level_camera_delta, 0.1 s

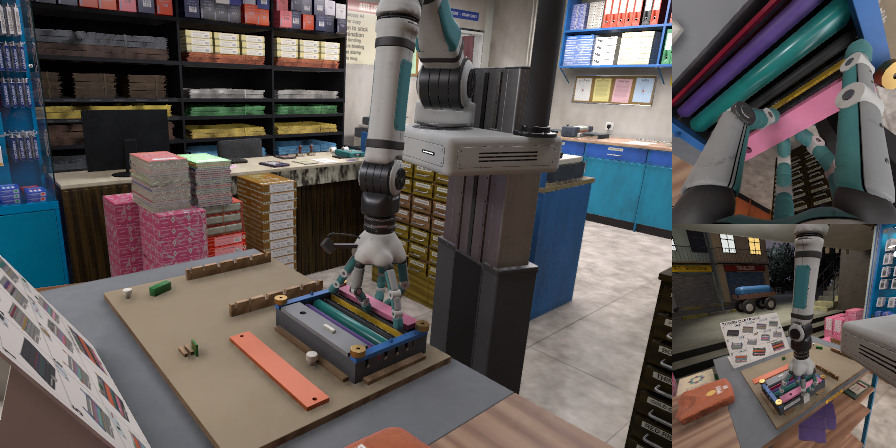R 90 414 894, 1 100 0, 79 -1 62, 28, tips 0 -22 147, 98 -32 141, 13 18 146, -13 18 146, -89 -29 145. Base. Camera 485, 1 27 96, 100 -2 0

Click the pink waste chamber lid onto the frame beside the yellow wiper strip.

R500505499500500500485t500517490i502499499m495486493r505485492l500500500
